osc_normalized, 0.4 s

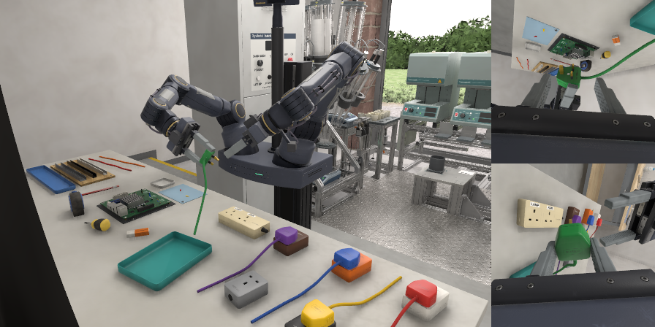R 572 183 196, -15 84 -52, -24 48 84, 47. L 537 263 221, 31 -74 -60, 92 39 -1, 64. Camera 1241 934 502, -71 -63 -32, -66 75 -3

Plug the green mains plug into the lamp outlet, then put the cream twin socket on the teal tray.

[0.000, -0.089, 0.143, -0.283, -0.174, -0.064, 0.33, 0.052, 0.248, -0.281, 0.281, 0.040, -0.254, -0.60]
